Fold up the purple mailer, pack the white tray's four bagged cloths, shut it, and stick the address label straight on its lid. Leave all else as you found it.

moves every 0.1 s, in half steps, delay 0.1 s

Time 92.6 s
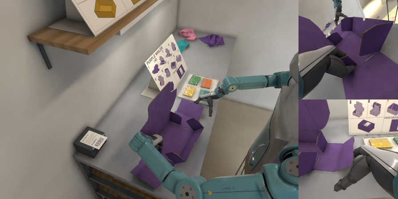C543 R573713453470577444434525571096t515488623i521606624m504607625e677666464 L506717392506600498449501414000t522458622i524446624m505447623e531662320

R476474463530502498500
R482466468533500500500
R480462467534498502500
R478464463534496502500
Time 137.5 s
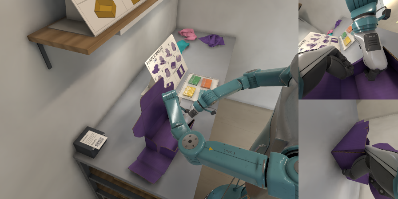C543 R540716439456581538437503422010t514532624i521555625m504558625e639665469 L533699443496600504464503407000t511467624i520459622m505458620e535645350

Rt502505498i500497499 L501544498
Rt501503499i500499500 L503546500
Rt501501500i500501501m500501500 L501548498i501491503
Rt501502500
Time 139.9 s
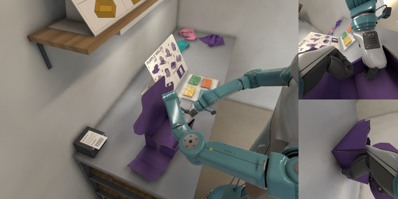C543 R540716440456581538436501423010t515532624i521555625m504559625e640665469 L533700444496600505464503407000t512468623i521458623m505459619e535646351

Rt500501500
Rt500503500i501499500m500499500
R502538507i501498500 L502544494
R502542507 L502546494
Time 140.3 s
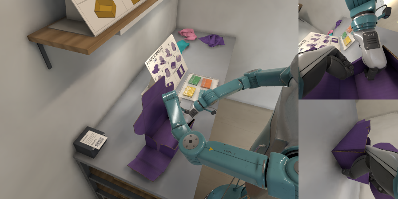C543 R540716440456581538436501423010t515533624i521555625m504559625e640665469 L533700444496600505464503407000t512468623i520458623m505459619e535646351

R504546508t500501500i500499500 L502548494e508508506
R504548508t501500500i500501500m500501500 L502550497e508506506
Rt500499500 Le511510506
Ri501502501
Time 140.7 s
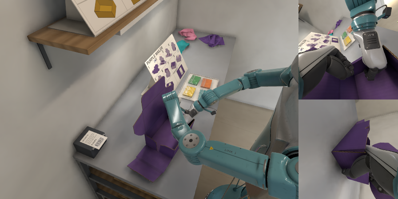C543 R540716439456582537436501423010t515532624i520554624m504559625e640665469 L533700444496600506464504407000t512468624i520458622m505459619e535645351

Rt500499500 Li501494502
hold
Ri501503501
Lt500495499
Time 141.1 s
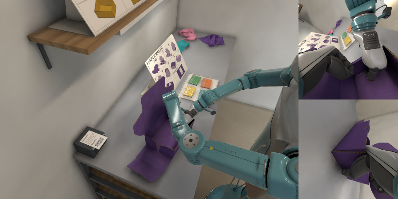C543 R540716439456582538436501423011t515530624i520553624m504559625e640665469 L532700444496600506464504407000t512468624i520459622m505460618e535645351

L502546494
R502534507 L501534496
R502522504i501502501 L501522498
R507518501504498501500t501501500 L509520495492498497500
R517518495503496500500 L516520490494494498500
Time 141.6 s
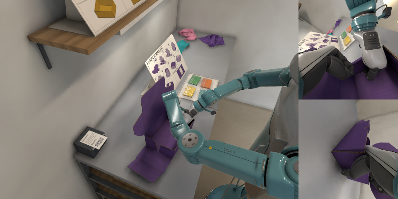C543 R540716439457582538436502423012t515530624i521554625m504559625e640665469 L532700444496600504465502407000t512468624i520458623m505459619e535644351

R525520491503494500500 L524522486495494496500
R527520488503494500500i500501500 L526520483497496498500
R519518492 L517512488
Ri500502501 L508498493
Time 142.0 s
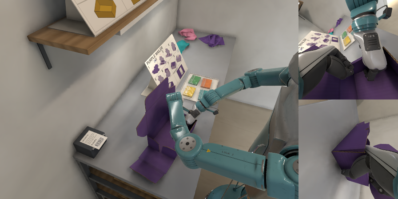C543 R544716438456582537439503421012t515530624i521554624m504559625e642664470 L536699441496600504469502405000t512466623i521456623m504455622e532645347

R504512498 L501478493t500497499
R504506498t500502499 L497460490t501497499e485474490
R502504497 L495470493t501492498i500499500m500501500
Rt500501500 L497490498t501497500i500496501m500501500
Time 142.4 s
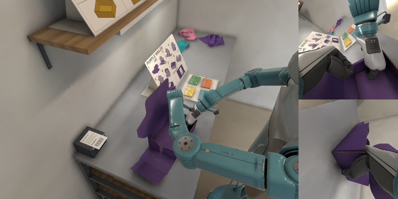C543 R544716437456582537439503421012t515530624i521554625m504559625e642664470 L536693440496600503468502405000t511465623i521456623m504450625e530642345

Rt500502500i500501500 Lt501498500
Rt500504499i500499499m500499500
Rt500503499i500500499m501500500 L498502496t501499500i501495502m500499500
R501502498t500492502i501512503m500511503 L493500487500502500500t501508501i501487503m500490502
R501500498t500473503i500529504m500531503 L485498473499504502500t501524502i502470504m500474502
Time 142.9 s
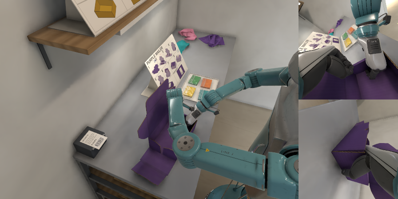C543 R544716437455581537439503421011t515531624i521555625m504559625e642664470 L535693439497600502468501405000t511464623i521453624m504450625e529641344

R501498498t500459500i500539502m500537502 L475494457500508503500t501533501i500464501m500464501
R500496500t501465497i500538498m500534498 L467492446502512504500t501526500m500474499
R496484505492500497500t500477495i500534492m500520497 L466492440502512504500t501513499i499483497m500485498
R491468511485500493500t500492498i500515496 L467492438502512504500t501504499
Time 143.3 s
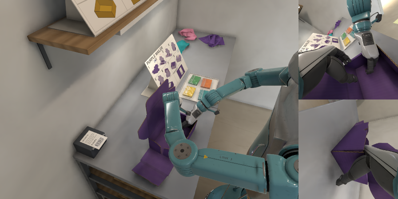C543 R544715437455581538439503421085t515495625i521594628m504596628e643664470 L530691431495600503463501407059t513493625i521420627m504418627e525641337

R487450520479500488500i500504499 L466494437502512504500t501500499
R485436526474500485500t500501500i500497501 L464498439502510504500t501499500e485496442
R491430534470500484500 L464502439502506504500t501499500e486496440
R502434542467504487500 L464504439503504505500e490500439
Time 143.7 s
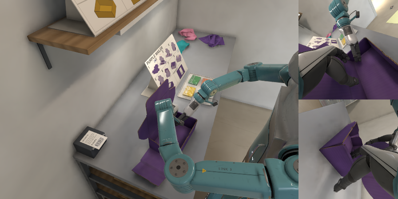C543 R542703441463590523439495421096t515488623i521605624m504606625e639653477 L522690416491599506455502411068t514496624i521413625m504413625e520641321

R518448552466508491500 L464506439505504507500t501499500e494504437
R530462559468510495500 L465506442505504507500e497502439
R537472563468510498500 L466508440505502507500
R540474565470510499500 L466512443503502505500
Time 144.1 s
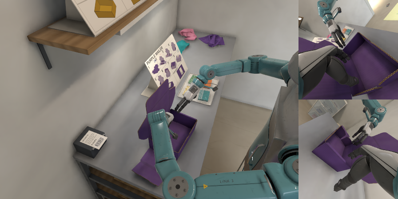C543 R546694451469595505435482426096t515488623i521603625m504606625e644648480 L515691405487599510452503412067t515495624i521413625m504413625e519641310

R542476563470512499500 L473522453503502505500t500499500
R539478564470512499500 L482532468
R521482567469510504500 L490536484
R500488568467508510500 L495538493
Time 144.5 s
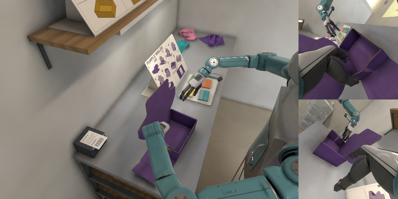C543 R555687466468593484429465439096t515488623i521603625m504606625e656646482 L508696394484598513451503413066t515494624i521413625m504413625e521644300

R471500559471504518500 L498540499
R450510547476502524500 L500540500
R438518533479500524500 L499538502
R438520520481500524500 L500540500
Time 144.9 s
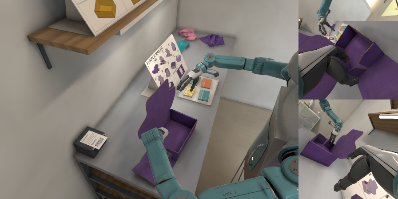C543 R549687476456584468433445450096t515488623i521603625m504606625e649653479 L508703394484598513451503413066t515494624i521413625m504413625e522647301

R449520493486502517500 L502538501
R462518470493502509500e471518482 L502538501
R475514467498502506500e489512489 L500538500502500501500
R484510475499500504500 L500536500
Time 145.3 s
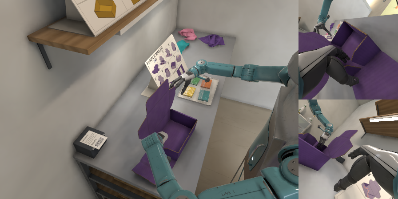C543 R538690475446573459441432456096t515488623i521603625m504606625e636659473 L508711394484598513451503413066t515494624i521413625m504413625e523651302

R493506487499500502500 L500522500
hold
hold
hold
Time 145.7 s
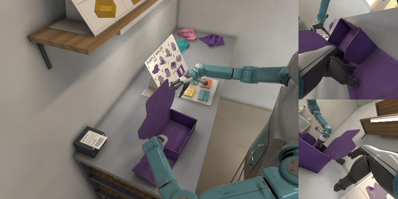C543 R536691472444572458443430457096t515488623i521604625m504606625e635660472 L508716394483598513451504413066t515494624i521413625m504413625e524653303

hold
R500500500
R501500498
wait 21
R504498495500494500500 L502504494
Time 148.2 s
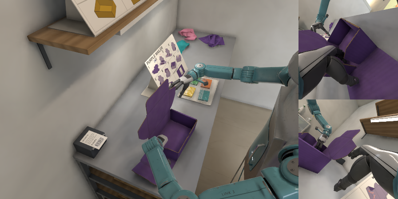C543 R536691471444572458443430457096t515488623i521604625m504606625e635660472 L508716394483598513451504413066t515494624i521413625m504413625e524653303

R510498490500490500500 L505510491500498500500
R517498485 L503516492
R525498484 L502518497
R539500477 L500522497t502500501
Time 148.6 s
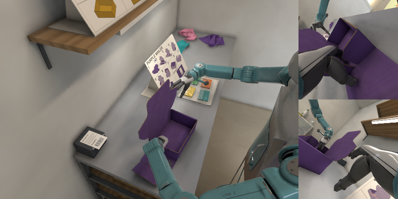C543 R538691470446572456444430454096t515488623i521604625m504606625e636660472 L508717393483598513452504412066t513494624i521413625m504413625e525653302

R550502466i501502499 L500524497t503499501
R545502456i501503499 Lt504499501
R531502451e552502502
R514500447e532500502
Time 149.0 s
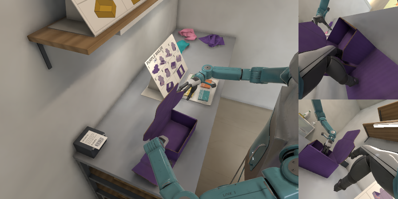C543 R547691463446572457444431455096t515488623i520603625m504606625e649662473 L509717394482598513452503412067t513495624i521413625m504413625e525653302

R499496446i502504499 Lt505498501
R484494449 Li500499501
R473494453
R463494460 Lt506497501
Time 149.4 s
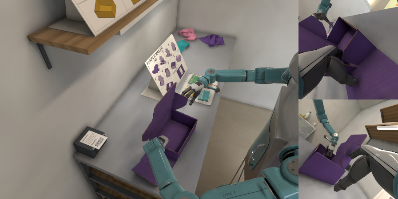C543 R547690450446572456444430455096t515488623i520605625m504606625e653663472 L509717394483598513452503412067t513495624i521413625m504413625e525653302

R456494468500498500500i502504499
R453496476 Lt505499500
R452502480i499500500m501503500 Lt503495500i500502500m501502500
R451504487m501504500 Lt502491500i500505500m501503500
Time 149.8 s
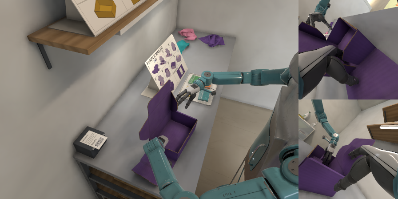C543 R539689444446572456445430454096t515488623i522608623m504603626e644665470 L508717394482598513452503412066t513494624i521413626m504413625e525653302

R454506494i499498501m500505500e457498494 Lt502488500i500507500m500504500
R457508499 Lt502491500i500506500m500502500
R463506504m499504499 Lt502493500i500504500m500499500
R478504503 Lt502495500i500503500
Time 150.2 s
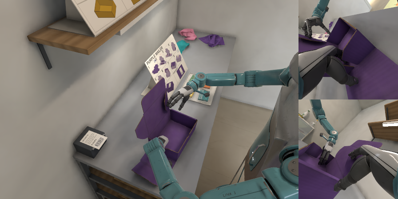C543 R531689442446572455445430454096t515488623i521606624m505606626e638665469 L508717393482598513452503412064t513494624i521413626m504416625e525653302

R496502502m499502499 Lt502496500i500502500
R528500499 Lt502497501m500499500
R558498500 Li501501500m500499500
R569502509m499499500 Lt502498501
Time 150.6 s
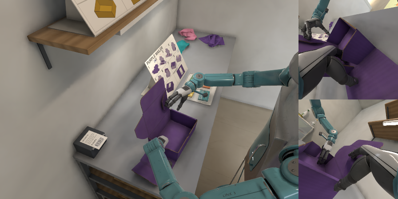C543 R531689442446572456445430454096t515488623i521606624m505609625e638665469 L508717393482598513452503412065t513494624i521413626m504414625e525653302

R564504520 Lm500499500
R548504536m499498500e546488513
R536502548e530484514 Li500499500
R524502557m500499500 Lt502498500
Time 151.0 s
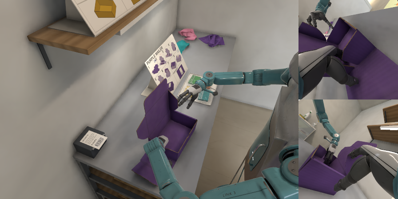C543 R546690448446572456445430454096t515488623i521606624m503607625e653663472 L509717394482598513453503412066t513494624i521414625m504413625e525653302

R515502555
R506502535
hold
hold
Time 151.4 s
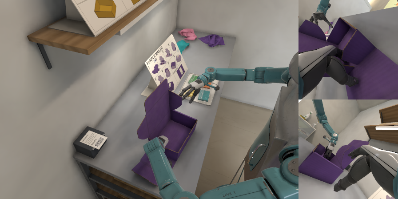C543 R549690457446572456445430454096t515487623i521606624m503607625e653662473 L508717393482598513452503412066t513494624i521413625m504413625e525653302

hold
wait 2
R496502502 Lt502499501
R494504501
hold
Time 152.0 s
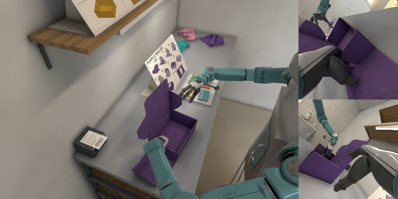C543 R549690457446572456445430454096t515488623i521606624m504607625e653662473 L508717393482598513452503412066t513494624i521413625m504413625e525653302

hold
hold
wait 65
R508496496505498494500 L498512496e500498497
R520490490514498486500 L498498496
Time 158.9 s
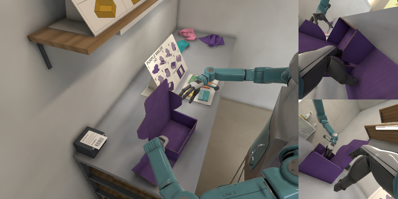C543 R549690456447572456444431454096t515488623i521606624m504607625e653662473 L509717393482598512452502412066t513494624i521413625m504413625e525653302

R534482486521496476500 L500484497501500498500
R545478479525492471500 L501466498501498496500t502501500m500499500
R548476474528492468500 L498426493495492483500
R542480469529494467500 L495394483491484473500
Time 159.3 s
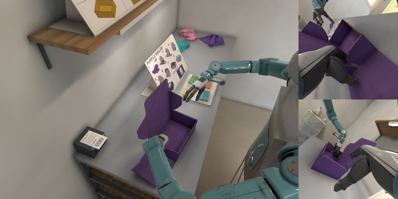C543 R558687453463587467436451442096t515488623i521606624m504607625e659652479 L509712392485598511454503411065t515493625i521413625m504413625e523651301

R519486454528500468500 L491398470494472469500
R493494438524506470500 L486424453499460469500
R460502428517512475500 L481452444504452472500e507474427
R438510423514518483500 L477474441507448478500e515478420
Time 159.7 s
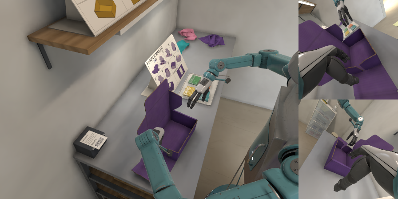C543 R560685443484598486426478436096t515488623i521606624m504607625e656643483 L507692385505600507477508403066t515494625i521413625m504413625e521643294

R431512423510520487500 L477484441509448482500
R431514423510520487500 L479486440509448482500
R431522426510520487500e395518458 L480488438509448482500
R436534432509520489500e405518453 L479496440509448479500
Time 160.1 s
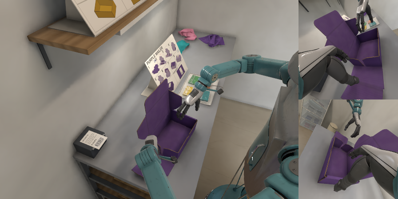C543 R546688427494600495416492446096t515488623i521606624m504607625e634647479 L502688372514597518518515403066t515494625i521413625m504413625e525638277

R456560455507518491500 L477504441509450476500
R476586479505514494500 L475514442511452473500
R491594495502510497500 L475524442511454470500
R497588500501508498500 L475534442510456467500
